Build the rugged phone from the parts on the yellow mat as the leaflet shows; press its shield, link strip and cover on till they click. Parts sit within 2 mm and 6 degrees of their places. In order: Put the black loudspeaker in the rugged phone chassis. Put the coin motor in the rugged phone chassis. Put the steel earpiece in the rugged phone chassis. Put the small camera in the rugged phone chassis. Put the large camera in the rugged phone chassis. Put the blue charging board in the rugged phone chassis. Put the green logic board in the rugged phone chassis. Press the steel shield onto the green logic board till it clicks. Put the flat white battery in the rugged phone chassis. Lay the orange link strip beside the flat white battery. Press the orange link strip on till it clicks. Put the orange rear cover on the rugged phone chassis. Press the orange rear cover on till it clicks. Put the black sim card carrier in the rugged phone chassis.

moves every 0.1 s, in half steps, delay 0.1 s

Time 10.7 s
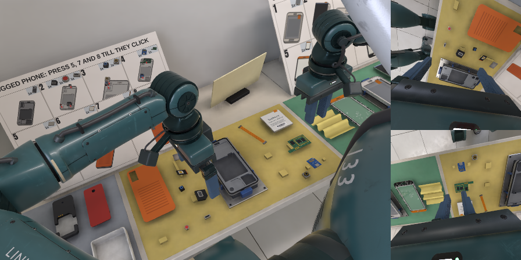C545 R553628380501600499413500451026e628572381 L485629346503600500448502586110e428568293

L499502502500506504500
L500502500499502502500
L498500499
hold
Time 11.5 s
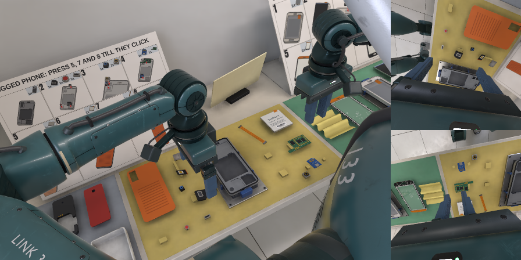C545 R553628380501600499413500451026e628572381 L485630346497600499453500588100e429566296

L503524503495506513483
L502526505494506515500
L502528507492508516482
L502530505492508516500
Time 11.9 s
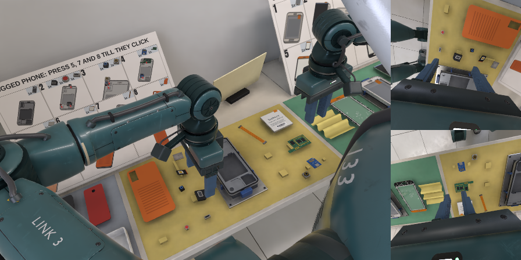C545 R553628380501600499413500451026e628572381 L486637347485599494459499591070e434567304

L502530505494508517481
L501530503494508517500
L501530503493508514484
L502532501493508512500
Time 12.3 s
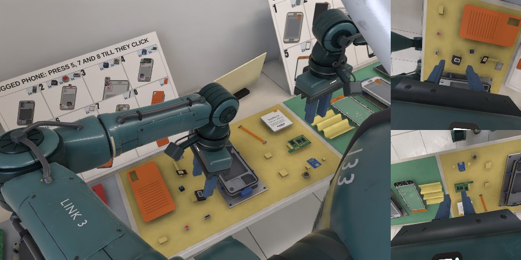C545 R553628380501600499413500451026e628572381 L486642348474596491464499593046e439568309

L501534503497506509494
L499528502
L496522500
L496512499
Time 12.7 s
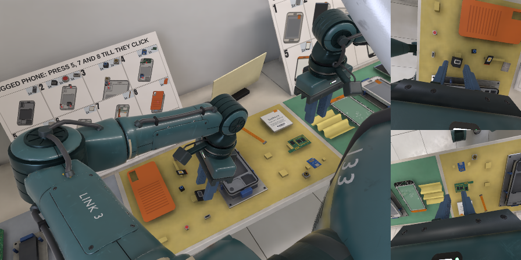C545 R553628380501600499413500451026e628572381 L486650348469594489467500594036e443572312

hold
L500500500
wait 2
L500502500
L497504501
L496506500
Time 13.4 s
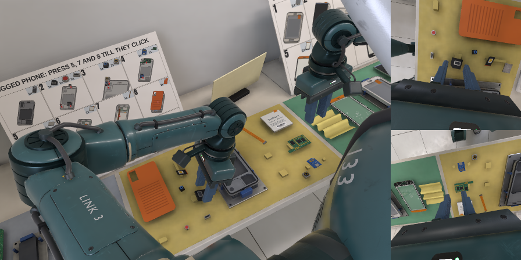C545 R553628380500600499413500451026e628572381 L485650348469594489467500594036e443573312

L496508499
L496508499
L496506500
hold
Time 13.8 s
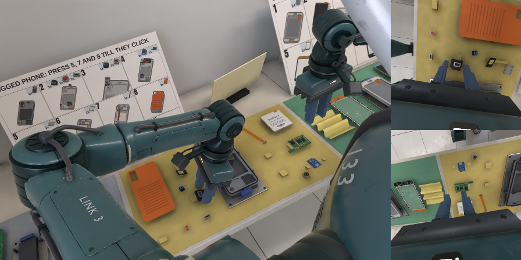C545 R553628380500600499413500451026e628572381 L484652348469594489467500594036e442574312

hold
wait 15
L498502499
L498502499498500499500
hold
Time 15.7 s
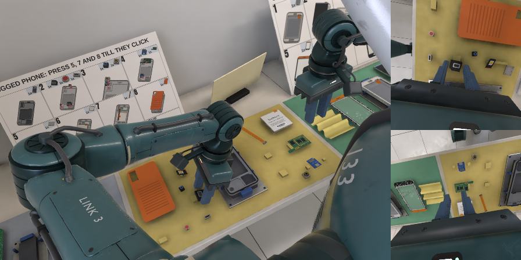C545 R553628380500600499413500451026e628572381 L484652348469594489467500594036e442574312

L500502500
hold
hold
hold
L500500500500500500497
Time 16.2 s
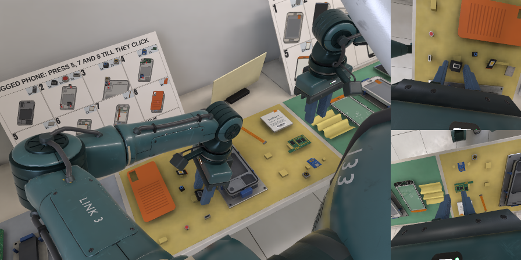C545 R553628380500600499413500451026e628572381 L484653348469594489467501594036e442574312

L500500500500500500496
hold
L500500500500500500497
hold
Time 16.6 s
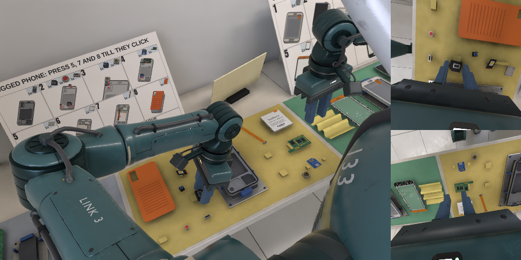C545 R553628380500600499413500451026e628572381 L484653348469595489467501594029e442574312

L500500500500500500497
hold
L500500500500500500497
hold
hold
L500500500500500500496
L500500500500500500509
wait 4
L500494500501500498500
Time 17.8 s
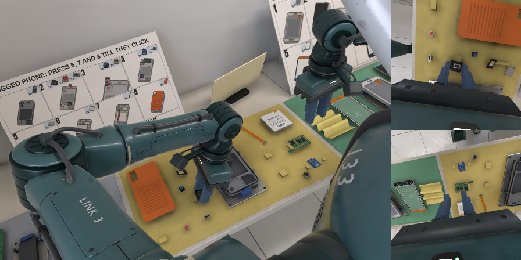C545 R553628380501600499413500451026e628572381 L484653348469594488467501594026e442574312

L502490501
L499486502503498497500
L500484500503498497500
L500482500502494494500
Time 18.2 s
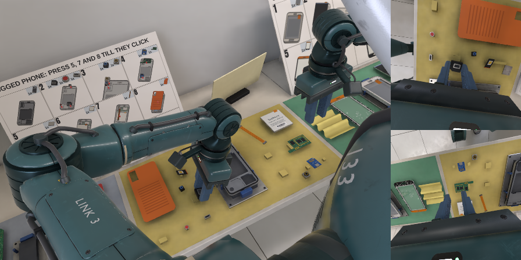C545 R553628380500600499413500451026e628572381 L484650348471595490466500594026e441573311

L502482501502490494500
L504482501504484495500
L504482501505478493500e494490493
L504482500505472491500
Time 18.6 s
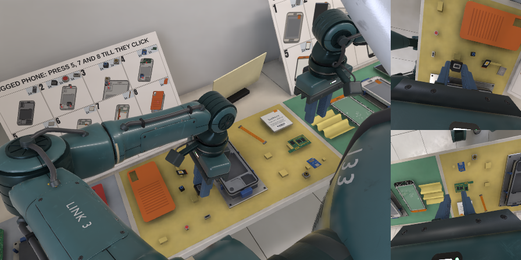C545 R553628380500600499413500451026e628572381 L485646348476597490457499590026e439572309

L507482498505470491500
L509484499505470491500
L510484502505468491500
L514486503505466491500
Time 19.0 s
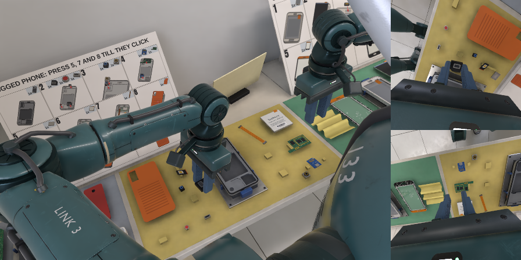C545 R553628380501600499413500451026e628572381 L486642349485598489438499578026e437571307

L516492502504466495500
L519496505505466498500
L523500506504466500500
L526502505504466500500
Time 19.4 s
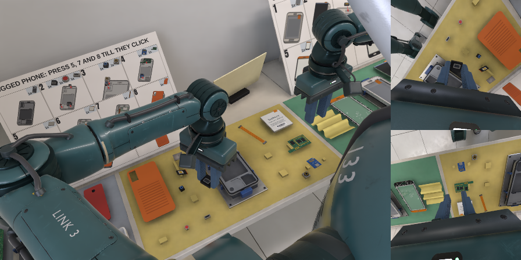C545 R553628380501600499413500451026e628572381 L491641350491599490418498557026e437572307

L526502505504466500500e507500509
L526500503505466498500e509500510
L525500503503466499500e509502510
L524502505503466499500
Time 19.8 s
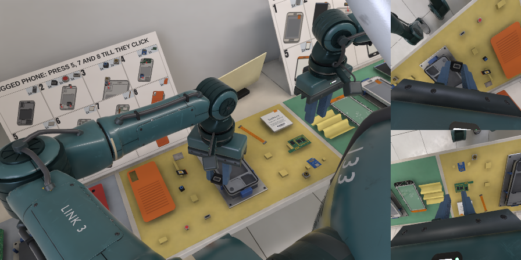C545 R553628380501600499413500451026e628572381 L495641351494599491407498537026e439572308

L526500505504466500500
L526500505505466498500
L524500505505466498500
L523500506504464500500
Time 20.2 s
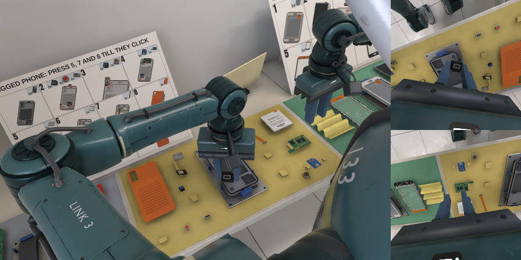C545 R553628380500600499413500451026e628572381 L501641353497600493400498508026e441574311

L523500506504466500500
L523502506504466500500
L526504505503466499500
L526502505503466499500
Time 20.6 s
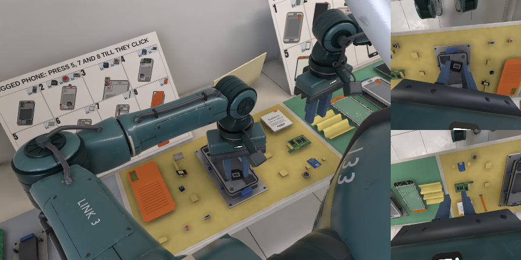C545 R553628380501600499413500451026e628572381 L506641355499600496402498481026e444575313

L524500505504466500500e513500511
L520502503504470500500e508498507
L516504502503476499500
L510508502503488499500
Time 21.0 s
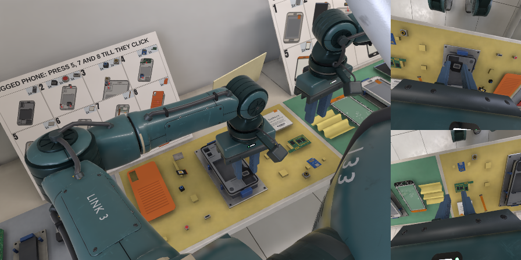C545 R553628380500600499413500451026e628572381 L510642355500600498408499462026e446576315

L504510501
L501512498500500500500
L501512498
L500510500
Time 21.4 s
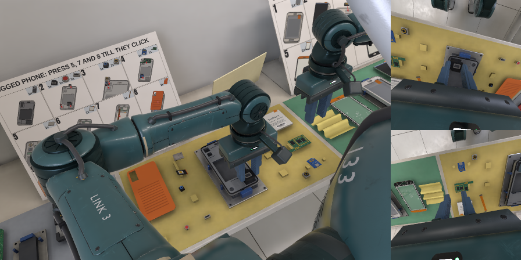C545 R553628380501600499413500451026e628572381 L511644355500600499409500458026e447577315

L499508502
L499506502
L500506500
hold
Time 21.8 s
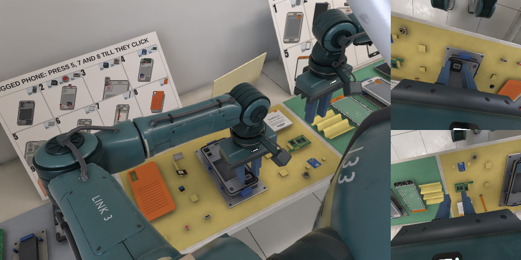C545 R553628380501600499413500451026e628572381 L511646356500600499409500458026e447578315

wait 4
L502500501
hold
L501502503
hold
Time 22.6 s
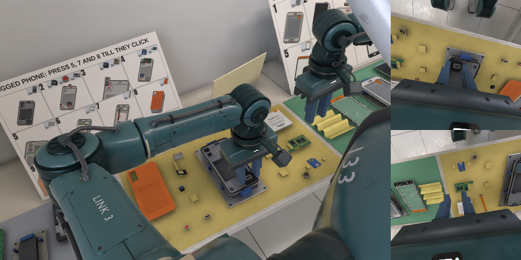C545 R553628380500600499413500451026e628572381 L511646356500600499409500458026e447578315

L500502500
L500504500
hold
hold
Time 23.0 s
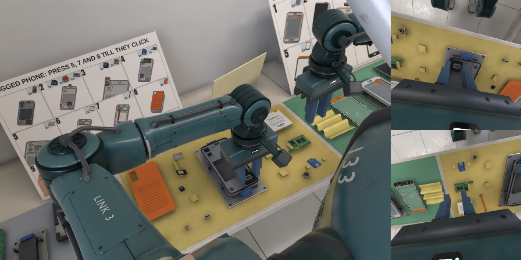C545 R553628380500600499413500451026e628572381 L511647356500600499409500458026e447579316

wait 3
L500502500
L499502502500498500500
hold
L498500499498500499500
